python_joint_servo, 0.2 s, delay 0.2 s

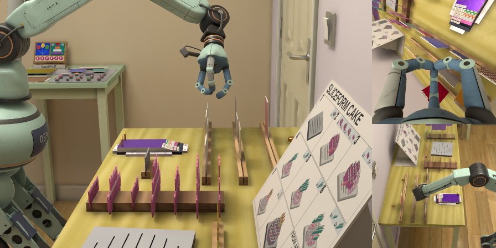R joints -2 44 68 -47 71 -57, 602 -151 150, -2 -69 -72, 17 71 -68, 8, tips 0 -9 133, 8 4 133, -15 9 146. Torso joints 258. Base. Camera 602 -1570 463, -5 96 -27, 100 5 -2
arm.servo_j([-0.035, 0.773, 1.182, -0.822, 1.237, -0.991])
arm.gripper.move(0.008)
arm.move_thumb(0.000, -0.009, 0.133)
arm.move_index(0.008, 0.004, 0.133)
arm.move_middle(-0.015, 0.009, 0.146)
torso.move(0.258)
base.move(0.000, 0.000, 0.000)

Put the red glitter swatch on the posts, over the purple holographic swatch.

arm.servo_j([-0.036, 0.821, 1.051, -0.850, 1.063, -0.854])
arm.gripper.move(0.007)
